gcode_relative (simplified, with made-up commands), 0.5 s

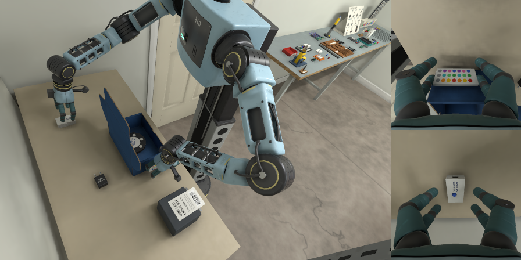R 564 -143 67, 17 3 -99, -18 98 0, 61, tips 19 -39 131, 19 39 131, -19 38 131, -19 -38 131. L 250 214 41, 5 -24 -97, 98 21 0, 68, tips 19 42 131, 19 -42 131, -19 -48 130, -19 49 131. Base. Camera 441 594 811, -40 -52 -75, -90 39 21

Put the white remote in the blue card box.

T1 G91 G1 X0.0 Y0.0 Z0.0 A0.0 B0.0 C0.0 S62.2
T2 G91 G1 X10.0 Y-9.1 Z71.4 A13.4 B2.8 C0.4 S68.4
T2 M100 (middle) 0.0 5.9 -0.8
T2 M100 (ring) 0.0 -6.6 -0.2
